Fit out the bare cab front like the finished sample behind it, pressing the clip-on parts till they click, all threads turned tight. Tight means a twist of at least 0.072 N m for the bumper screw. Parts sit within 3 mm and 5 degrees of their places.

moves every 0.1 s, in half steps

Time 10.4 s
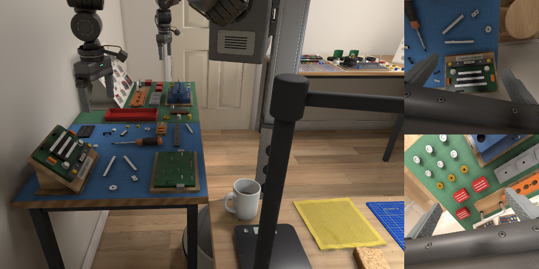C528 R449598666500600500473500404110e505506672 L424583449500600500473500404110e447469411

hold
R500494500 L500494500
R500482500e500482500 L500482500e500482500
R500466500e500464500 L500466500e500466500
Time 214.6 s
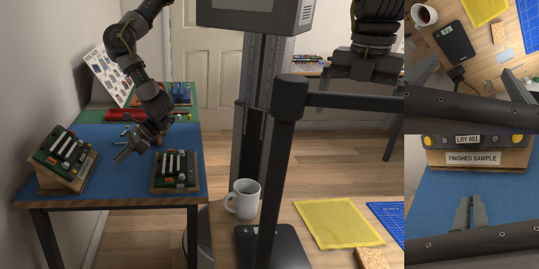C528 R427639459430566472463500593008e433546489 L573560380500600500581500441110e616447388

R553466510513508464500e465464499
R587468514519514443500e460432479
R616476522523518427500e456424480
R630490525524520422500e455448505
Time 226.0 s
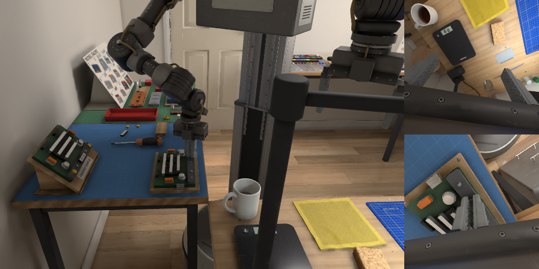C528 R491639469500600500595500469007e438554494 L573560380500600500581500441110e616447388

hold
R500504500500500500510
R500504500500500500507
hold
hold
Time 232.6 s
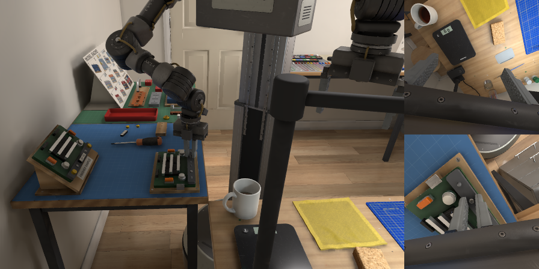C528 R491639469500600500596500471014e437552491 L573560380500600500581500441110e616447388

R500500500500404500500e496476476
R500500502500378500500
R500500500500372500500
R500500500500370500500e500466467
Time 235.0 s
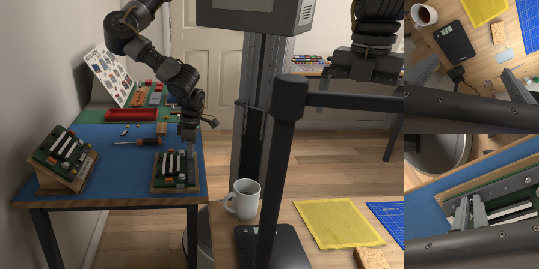C528 R491639469500600500489500401008e439537477 L573560380500600500581500441110e616447388

R500500500500508500500
R500500500500550500500
R500500500500596500500
R500500500500624500500
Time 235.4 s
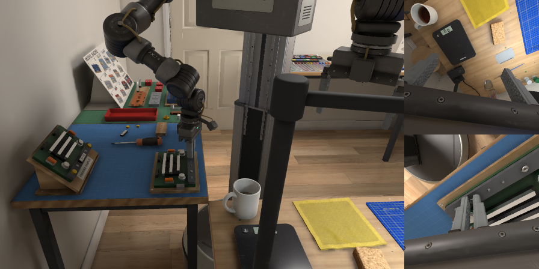C528 R491639469500600500469500405008e438539479 L573560379500600500581500441110e616447388

R500500500500628500500
R500500500500630500500
R500500502500632500500
R500500502500630500500
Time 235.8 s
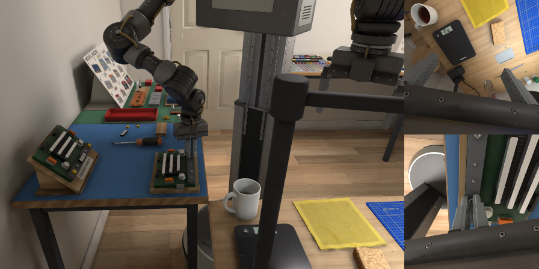C528 R491639469500600500403500475008e437546486 L573560380500600500581500441110e616447388

R500500502500628500500e499528527
R500500502500630500500e501514513
R500500502500628500500e501502502
R500500502500630500500e501502502
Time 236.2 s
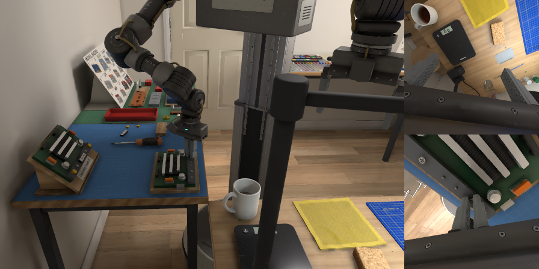C528 R491639469500600500420500560008e436550490 L573560380500600500581500441110e616447388

R500500502500630500500e500500498
R500500502500630500500e501498496
R500500502500628500500e503498497
R500500500500630500500e503498497
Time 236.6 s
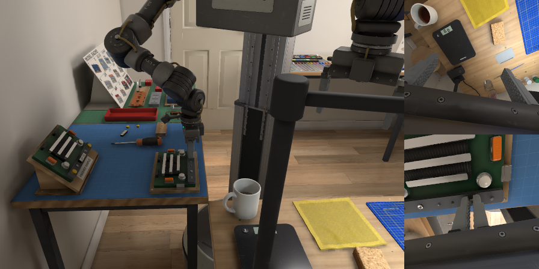C528 R491639469500600500496500600008e436550489 L573560379500600500581500441110e616447388

R500500500500630500500e503504503
R500500500500628500500e502500500
R500500500500630500500e501502502
R500500500500632500500e500502500
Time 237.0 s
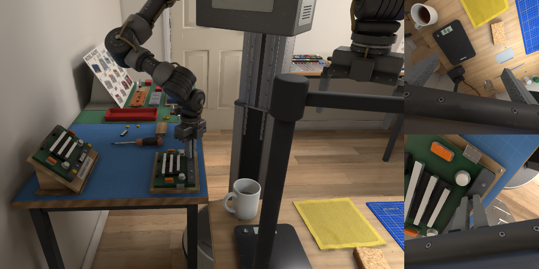C528 R491639469500600500567500574008e437550490 L573560380500600500581500441110e616447388

R500500500500630500500e500502500
R500500500500630500500e500502502
R500500500500622500500
R500500500500582500500
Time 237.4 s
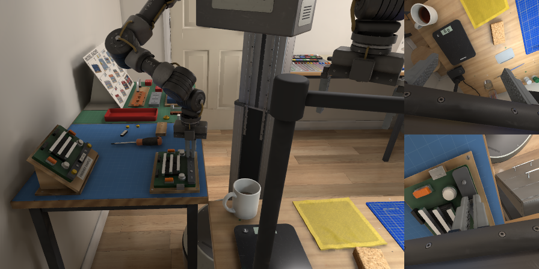C528 R491639469500600500599500483008e437551491 L573560380500600500581500441110e616447388

hold
hold
hold
R500500500500500500510
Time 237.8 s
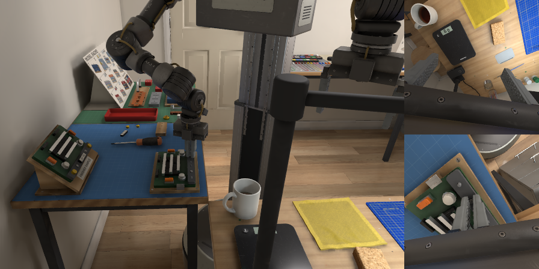C528 R491639469500600500595500469008e437552492 L573560380500600500581500441110e616447388

R500500500500500500506
hold
hold
R500500500500492500500
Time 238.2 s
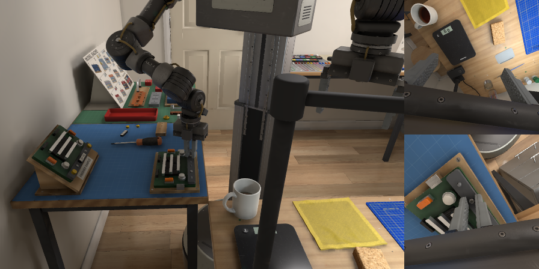C528 R491639469500600500595500470014e437552492 L573560380500600500581500441110e616447388

R500500500500450500500
R500500500500404500500e494474476
R500500500500378498500
R500498500500372498500
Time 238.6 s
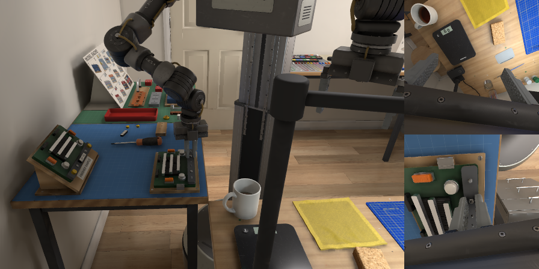C528 R491639469500600500597500523014e437548488 L573560380500600500581500441110e616447388

R500498500500372500500e500466467
R500500500500370500500
R500500500500372500500
R500500502500372500500e509464465
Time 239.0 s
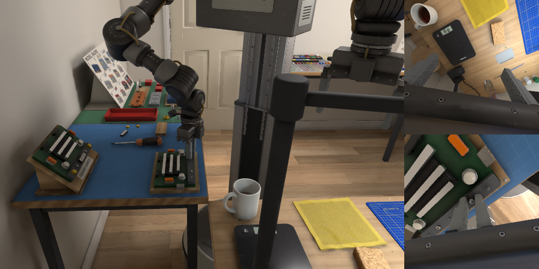C528 R491640469500600500544500590014e437542482 L573560380500600500581500441110e616447388

R500498500500370500500
R500500500500370500500e509472473
R500500500500370500500e505486487
R500500502500372500500e500498498
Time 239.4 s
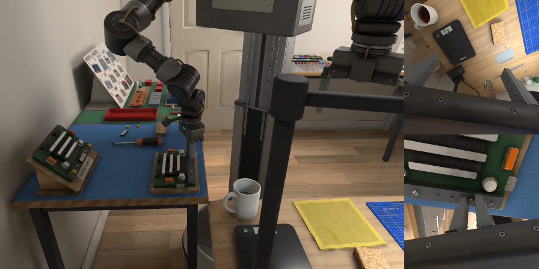C528 R491639469500600500447500585014e439537476 L573560379500600500581500441110e616447388

R500498500500370500500e497504503
R500500500500372500500
R500500500500370500500e500496498
R500500500500372500500e497500503
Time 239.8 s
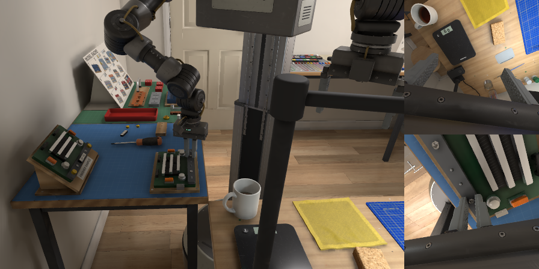C528 R491639469500600500401500512014e439536476 L573560380500600500581500441110e616447388

R500500500500372500500e497502503
R500500500500370500500e498500501
R500500500500370500500e497502503
R500500500500370500500e498500501
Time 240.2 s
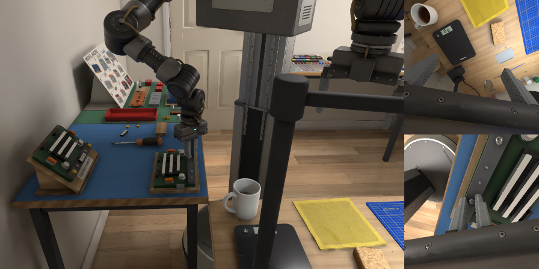C528 R491639469500600500429500430014e439537476 L573560380500600500581500441110e616447388

R500500502500370500500e498500500
R500500500500380500486e497504505
R500500500500420500500
R500500500500466500500e497504505
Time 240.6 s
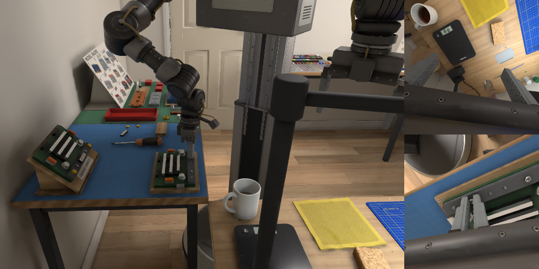C528 R491639469500600500489500401008e439537477 L573560380500600500581500441110e616447388

hold
R500500500500508500500
R500500500500550500500
R500500500500596500500
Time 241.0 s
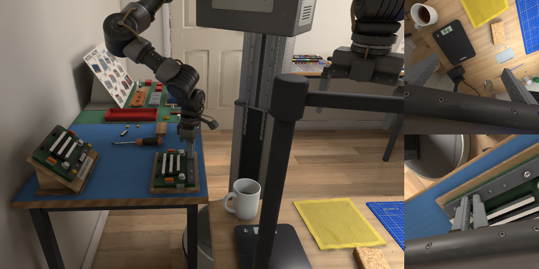C528 R491639469500600500469500405008e438538478 L573560379500600500581500441110e616447388

R500500500500624500500
R500500502500630500500
R500500502500630500500
R500500502500628500500
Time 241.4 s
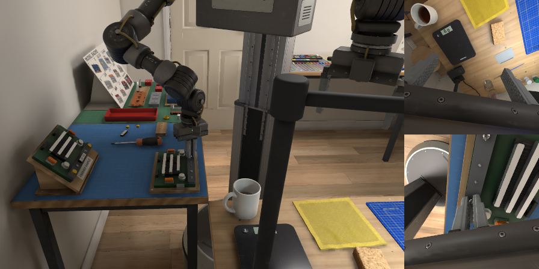C528 R491639469500600500412500453008e437545485 L573560380500600500581500441110e616447388

R500500502500630500500
R500500502500630500500e502524523
R500500502500630500500e501510511
R500500502500630500500e502500500
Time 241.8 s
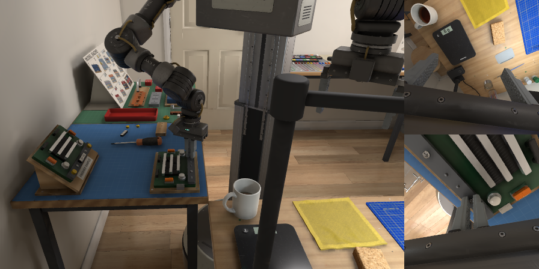C528 R491639469500600500413500550008e436550490 L573560380500600500581500441110e616447388

R501500502500628500500e502504500
R501500502500630500500e500500498
R501500502500630500500e501498496
R501500502502630500500e502500499
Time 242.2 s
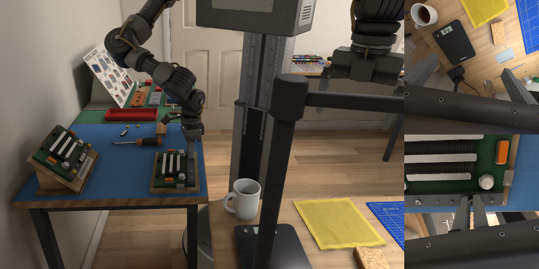C528 R490639469500600500474500597008e436550490 L573560379500600500581500441110e616447388

R502500500502630500500e500500498
R502500500500632500500e501504502
R502500500500630500500e498498500
R502500500500628498500e498500501
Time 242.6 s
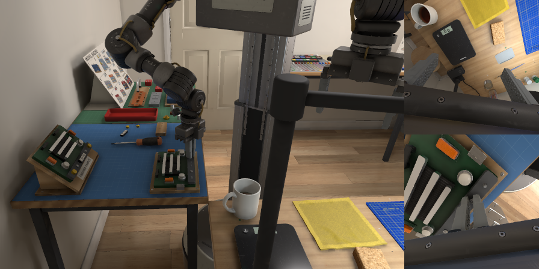C528 R491639469499600500568500574008e437550490 L573560380500600500581500441110e616447388

R502500500500628498500e498500501
R500500500500630500500e497502503
R500500500500632500500e499504506
R500500500500622500500
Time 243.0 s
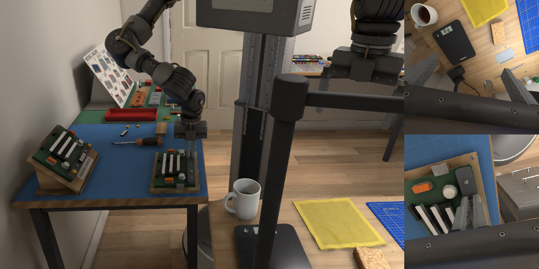C528 R491640469500600501600500493007e437551490 L573560380500600500581500441110e616447388

R500500500500578500500
R500500500500534500500
hold
hold
R500500500498500500510
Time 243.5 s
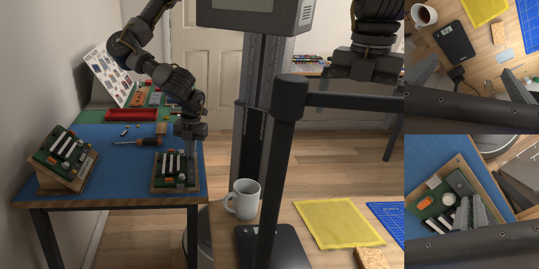C528 R491640469500600501595500469007e437553492 L573560380500600500581500441110e616447388

R500500500498500500507
hold
hold
R500500500500492500500
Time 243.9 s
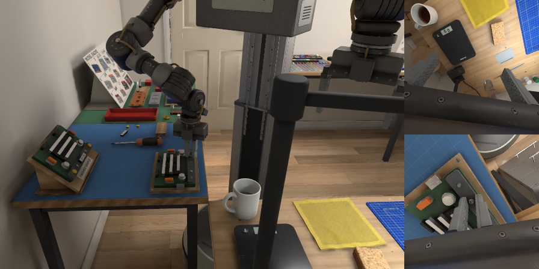C528 R491640469500600500595500469014e437553492 L573560380500600500581500441110e616447388

R500500500500450500500e498484483
R500500500500404500500
R500500500500376500500
R500500500500372500500e502468468
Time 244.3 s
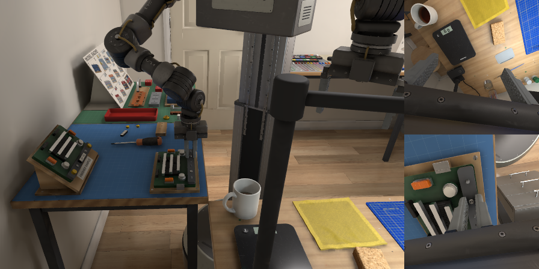C528 R491640469500600500598500522014e436549489 L573560380500600500581500441110e616447388

R498498500500370500500
R500498500500368500500
R501500502500370500500e507466465
R500500500500372500500
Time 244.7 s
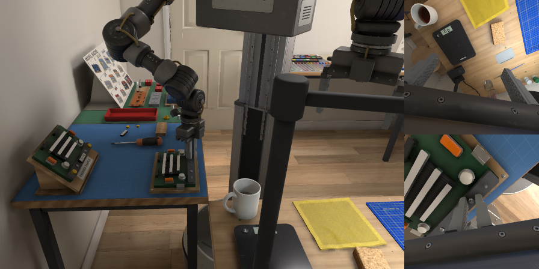C528 R491640469500600500543500590014e437542482 L573560380500600500581500441110e616447388

R500498500500372500500
R498498500500370500500
R500500500500370500500e508484486
R500500500500372500500e502498499
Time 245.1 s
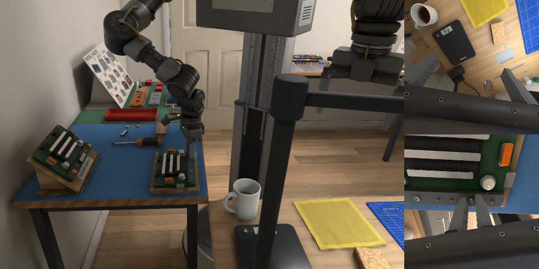C528 R491639469500600500467500594014e439536476 L573560380500600500581500441110e616447388

R500500502500370500500e499506506
R498500501500370500500e500498498
R500500500500372500500e500498498
R500500500500372500500e500500500
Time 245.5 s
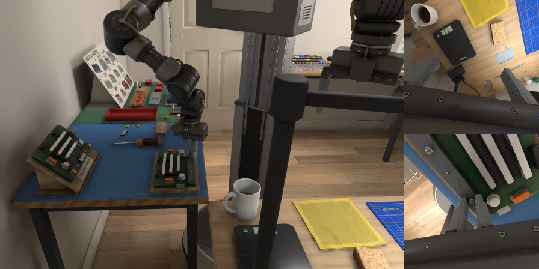C528 R491639469500600500406500533014e439536476 L573560380500600500581500441110e616447388

R500500500500370500500e500500500
R500500500500370500500e498500500
R500500500500368500500e497502503
R500500500500370500500e498500501
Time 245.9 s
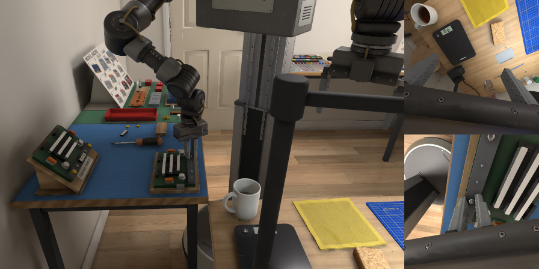C528 R491640469500600500415500448014e439537476 L573560380500600500581500441110e616447388

R500500500500370500500e498498500
R500500500500378500486e497504505
R500500500500420500500
R500500502500466500500
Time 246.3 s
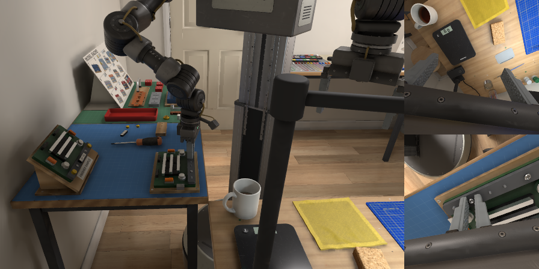C528 R491640469500600500487500401008e439537477 L573560380500600500581500441110e616447388

R500500500
R500500500500508500500
R500500500500550500500
R500500500500596500500
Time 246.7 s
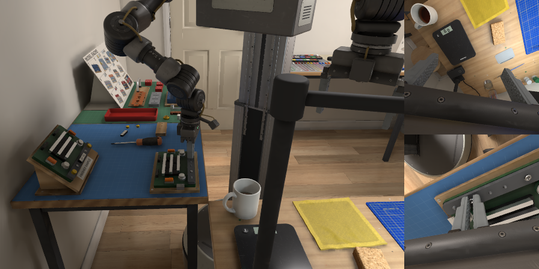C528 R491639469500600500478500403007e438538478 L573560380500600500581500441110e616447388

R500500500500622500500
R500500500498628500500
R500500500498630500500
R500500500500630500500
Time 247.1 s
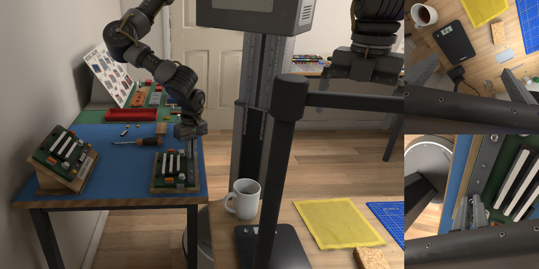C528 R491640469500600500411500454007e437545485 L573560380500600500581500441110e616447388

R500500500500630500500
R500500500500628500500e502528525
R500500500500628500500e501514513
R500500500500630500500e500502502
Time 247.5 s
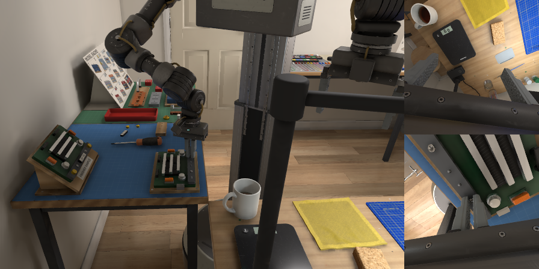C528 R491640469500600500408500540007e437550490 L573560380500600500581500441110e616447388

R500500500500630500500e501502502
R500500500500628500500e500500498
R500500500500628500500e501498496
R500500500500630500500e500500498
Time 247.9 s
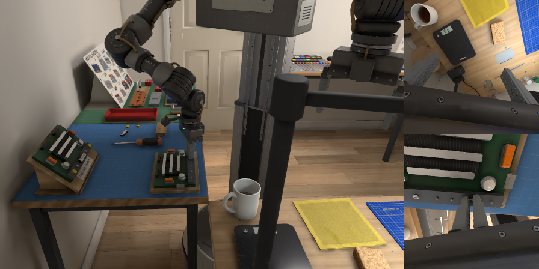C528 R491640469500600500474500597007e436550490 L573560380500600500581500441110e616447388

R500500500500630500500e502498499
R500500500500630500500e501502502
R500500500500628500500e502500499
R500500500500628500500e501504502
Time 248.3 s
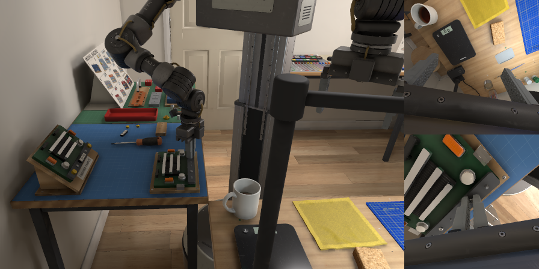C528 R491640469500600500559500581007e436550490 L573560380500600500581500441110e616447388

R500500500500630500500e502502500
R500500500500630500500e500500500
R500500500500628500500e501502502
R500500500500622500500
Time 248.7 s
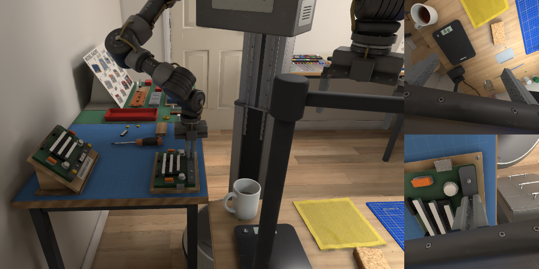C528 R491640469500600500600500504007e437551490 L573560380500600500581500441110e616447388

R500500500500580500500
R500500500500536500500
hold
hold
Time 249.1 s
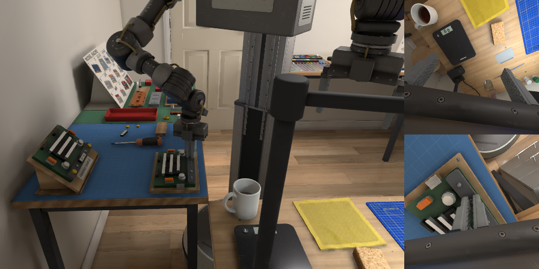C528 R491640469500600500595500469007e437553492 L573560380500600500581500441110e616447388

hold
R500500500500498500510
R500500500500500500507
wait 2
R500494502
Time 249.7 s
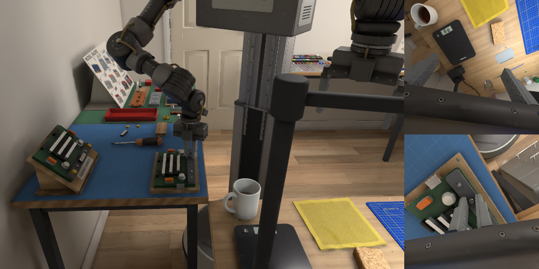C528 R491640469500600500595500469014e437553492 L573560380500600500581500441110e616447388

R500482502e493484486
R498472501500490500500e487466472
R493472504500472500500e485460471
R485480511500446500500e479466486
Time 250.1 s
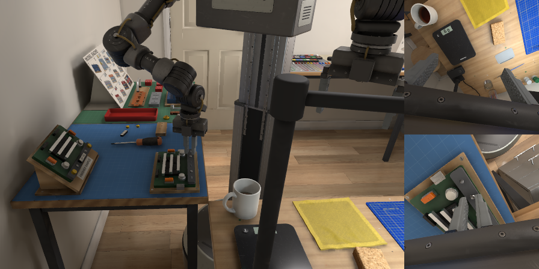C528 R490635469500600500597500476014e435548488 L573560380500600500581500441110e616447388

R475490518500418500500e471472499
R469498525500400500528e467474506
R464500526500394500500e465472509
R462500525499390498500e462470513
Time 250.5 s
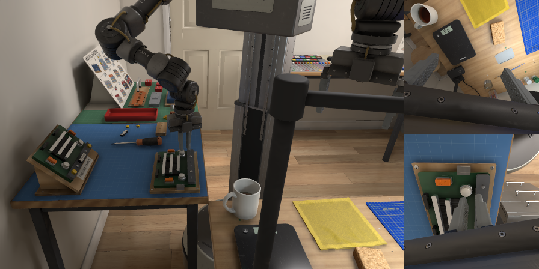C528 R484634474500600500592500538018e429542489 L573560380500600500581500441110e616447388

R462500525499390498500
R464500526499388498500
R464498526499390498500
R464500528499392498500e468468512
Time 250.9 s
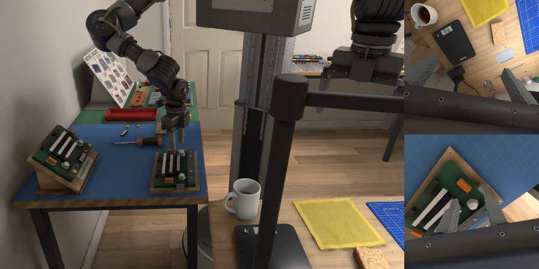C528 R477634479502600499541500591042e422537492 L573560380500600500581500441110e616447388

R464500528499390498500
R464500528501390496500e470476519
R466500528501390496500e469486531
R464500528501390496500e473492534
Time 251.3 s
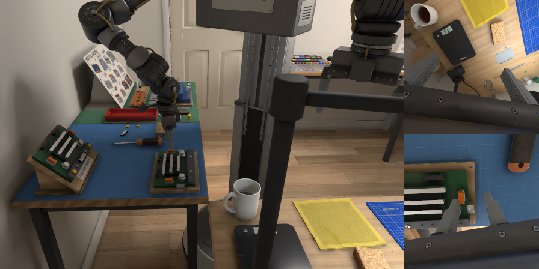C528 R470634484504600502466500594042e415532496 L573560380500600500581500441110e616447388

R464500528503390497500e475494533
R462500527505390497500e480490522
R461500529505390497500e484492521
R461500529507390498500e486490513
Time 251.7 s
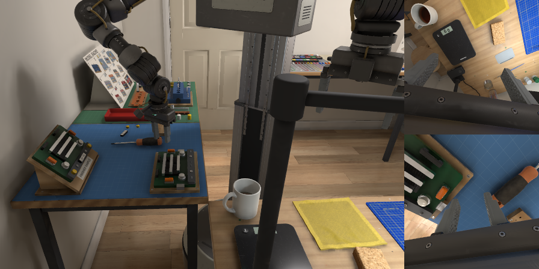C528 R462634490503600507411499545042e411530501 L573560380500600500581500441110e616447388

R463500530507392498500e490498516
R462500527509390498500e494498507
R460498529510390501500e495504511
R458498526509392504500e500502502
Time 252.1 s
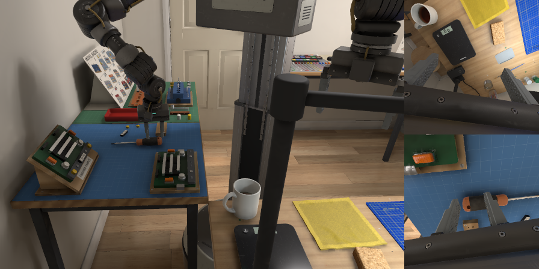C528 R454634495496599513404500471042e410530503 L573560380500600500581500441110e616447388

R458500526511392507500e502510507
R459500524512392511500e505508497
R457500524511392513500e508506492
R457502522510396519500e516520496
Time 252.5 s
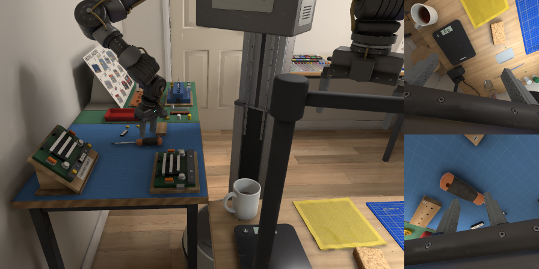C528 R446634500480597511450499414042e410531503 L573560380500600500581500441110e616447388

R458510520509402527500e525534490
R467516516507420531500e538544479
R477520509503452528500e549538461
R489516503501480521500e545530462
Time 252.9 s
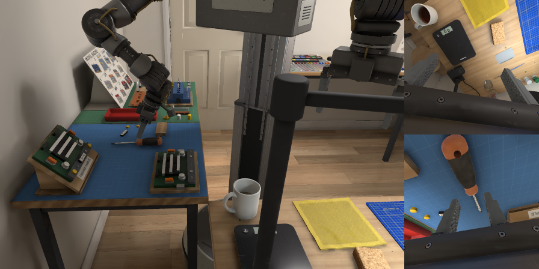C528 R439636503461592500500500400042e417538500 L573560380500600500581500441110e616447388

R494508499499494510500e529514476
hold
hold
hold
